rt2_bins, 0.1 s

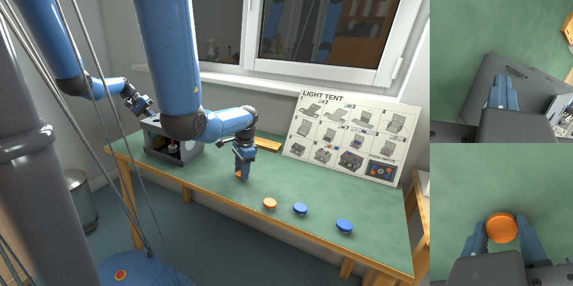R 429 -228 23, 0 0 -100, -64 -77 0, 41. L 486 250 99, 25 -66 -71, 25 -66 71, 0. Base. Camera -240 -523 528, 75 47 -47, 53 -84 2

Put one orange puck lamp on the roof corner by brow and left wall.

0 128 128 128 128 128 128 173 128 128 128 128 128 128 255 128 128 128
